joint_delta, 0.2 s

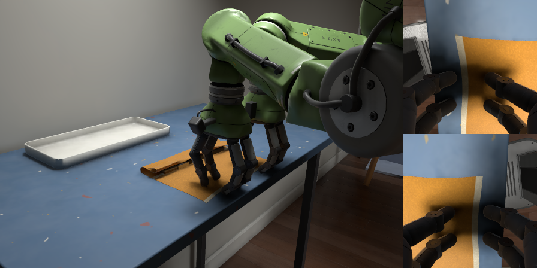R joints -35 -48 45 102 138 122 5, 254 -77 875, 1 0 -100, -98 20 -1, 32, tips 18 -24 147, 18 24 146, -18 23 146, -18 -25 146. L joints -37 -34 33 105 133 129 -20, 278 48 875, 1 0 -100, 98 -19 1, 31, tips 18 24 146, 18 -23 146, -18 -24 146, -18 25 146. Torso joints 812. Base. Camera 41 583 1148, 44 -84 -30, -88 -47 3

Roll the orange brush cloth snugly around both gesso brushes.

R446477485527507495548499t500500500i500500500m500501500r500500500 L468461487540507490544501t500500500i500499500m500500500r500499500 B500500500
